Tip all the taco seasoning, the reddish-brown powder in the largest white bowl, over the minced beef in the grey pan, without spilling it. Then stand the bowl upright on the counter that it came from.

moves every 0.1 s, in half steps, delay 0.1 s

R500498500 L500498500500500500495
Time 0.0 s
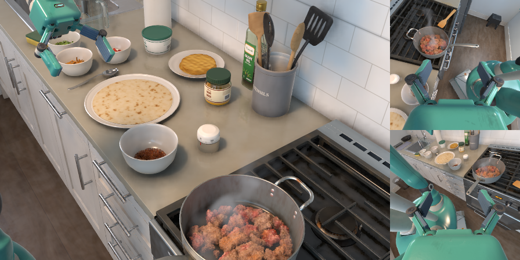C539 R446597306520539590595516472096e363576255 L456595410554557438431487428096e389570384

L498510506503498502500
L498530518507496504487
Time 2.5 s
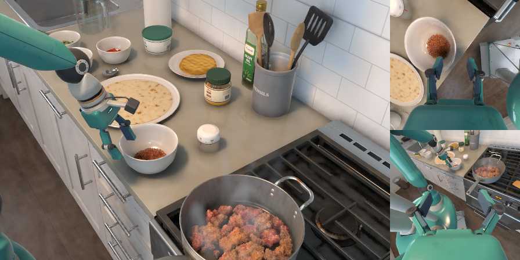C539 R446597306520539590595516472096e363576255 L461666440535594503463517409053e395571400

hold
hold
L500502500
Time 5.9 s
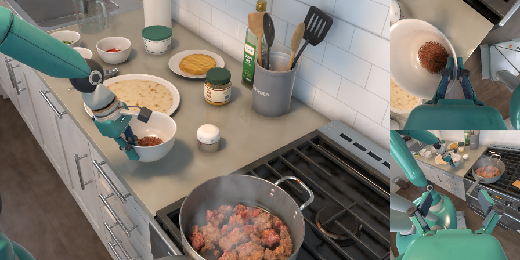C539 R446597306520539590595516472096e363576255 L468671439535594502463516409005e400573405

L510424478496502500500
L519414455491502499500
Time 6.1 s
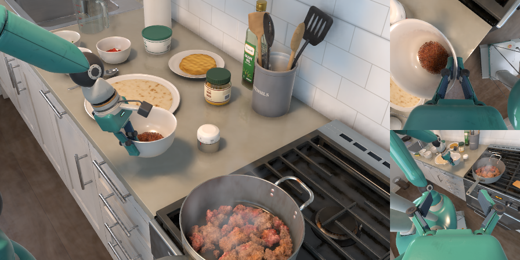C539 R446597306520539590595516472096e363576255 L469662437535594501462515409005e396572403

L528420437488502500500
L535432427484502499500
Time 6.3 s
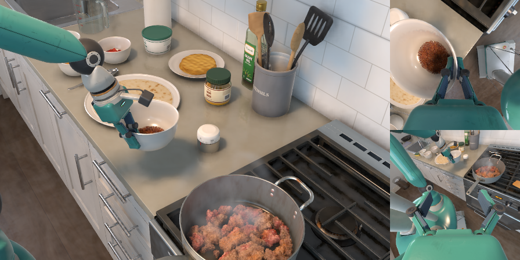C539 R446597306520539590595516472096e363576255 L471655433535594498462512408005e393572402

L540440419481502500500
L543448416478502500500
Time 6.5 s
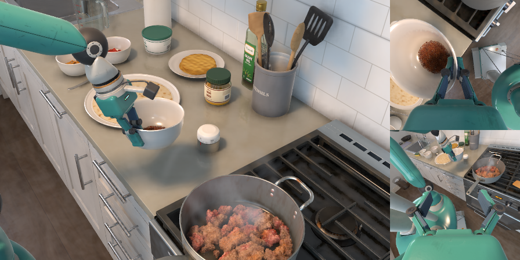C539 R446597306520539590595516472096e363576255 L476647422534593490462504408005e392573403

L545456412476502501500
L547460409476502501500
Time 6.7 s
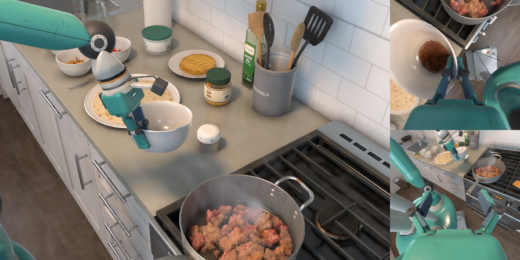C539 R446597306520539590595516472096e363576255 L480643415534593484461498408005e394573406

L546464406476502501500
L546468406473502502500
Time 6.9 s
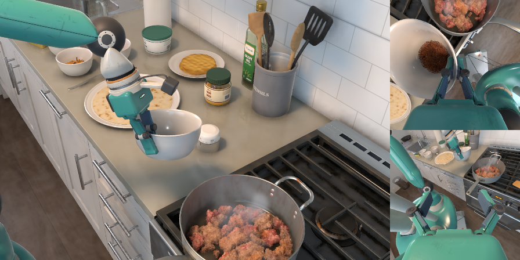C539 R446597306520539590595516472096e363576255 L486638403533591473461487409005e397574407

L548474407471502500500
L551478407471504500500
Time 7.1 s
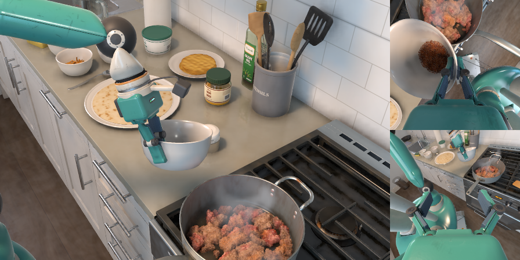C539 R446597306520539590595516472096e363576255 L490636395532588466460480411005e403574409

L554480406470504502500
L554480406470502502500
